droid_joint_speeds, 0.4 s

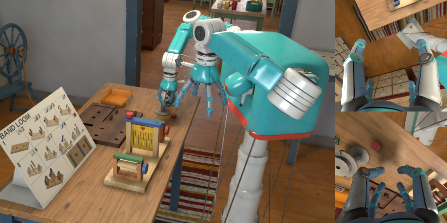R joints 45 87 -72 132 71 -67 9, 289 -369 120, 1 -1 -100, 63 77 0, 42, tips 0 -27 123, 27 0 123, 0 27 123, -28 0 123. L joints 94 77 -59 118 -63 103 -23, 348 269 433, 0 0 -100, 0 -100 0, 126, tips 0 73 123, 73 0 123, 0 -73 123, -73 0 123. Torso joints 550. Base. Camera 695 1226 915, -22 -86 -46, -97 22 6

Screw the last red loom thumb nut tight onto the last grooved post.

[-0.39, 0.23, -0.25, -0.10, -0.37, 0.53, -1.06, 0.67, 0.000, 0.000, 0.000, 0.000, 0.000, 0.000, 0.000, 0.000, 0.000, 0.000, 0.000, 0.000, 0.00, 0.00, 0.00, -0.01, 0.00, 0.00, -0.01, 0.00, 0.000, 0.000, 0.000, 0.000, 0.000, 0.000, 0.000, 0.000, 0.000, 0.000, 0.000, 0.000, 0.000, 0.000, 0.000, 0.000]
